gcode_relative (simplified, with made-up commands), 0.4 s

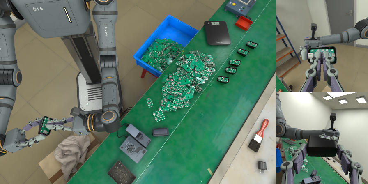R 561 -99 412, -18 95 24, 93 8 35, 66. L 558 -51 427, -14 -98 -13, -96 16 -21, 2. Camera 763 239 1135, -37 7 -93, 17 99 1

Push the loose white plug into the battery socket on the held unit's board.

T1 G91 G1 X0.0 Y0.0 Z0.0 A0.0 B0.0 C0.0 S56.0
T2 G91 G1 X0.4 Y-1.9 Z-1.6 A0.0 B0.0 C0.0 S0.0
